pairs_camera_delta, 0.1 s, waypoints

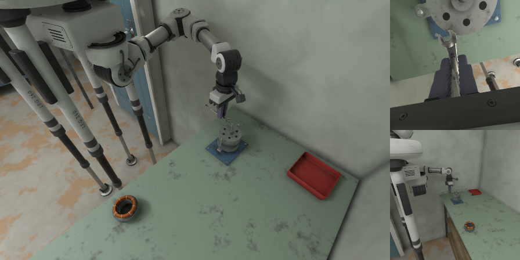R 108 -65 733, 1 68 73, -73 50 -46, 12. Base. Camera 624, 1 -68 -74

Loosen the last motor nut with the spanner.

position x=+32 y=+0 z=+18 rotation rx=+0.3 ry=+7.7 rz=+8.9 grip=-12 | base forward=+0 left=+0 turn_left=+0.0
